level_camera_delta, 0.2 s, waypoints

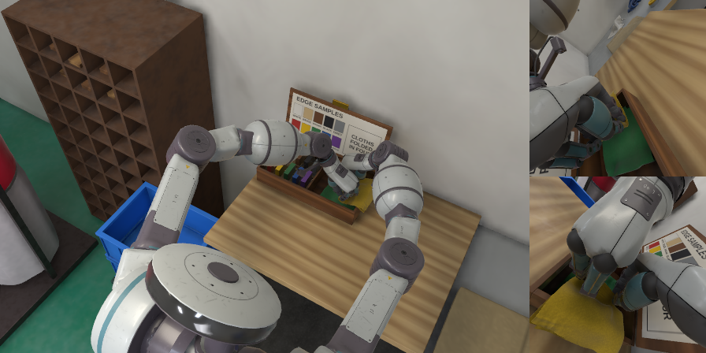R 314 1447 1201, 12 97 20, -83 -1 55, 0, tips 21 53 153, 29 69 153, 5 62 154. L 268 1447 1126, 11 97 20, -84 -1 54, 0, tips 19 -46 153, 31 -61 155, 5 -62 154. Base. Camera 1524, 0 77 64, 100 1 0

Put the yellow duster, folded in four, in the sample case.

R492509505495498502500t504531486i500483494m502490495 L492509504496500503500t506468487i497522490m501510494 B500500500
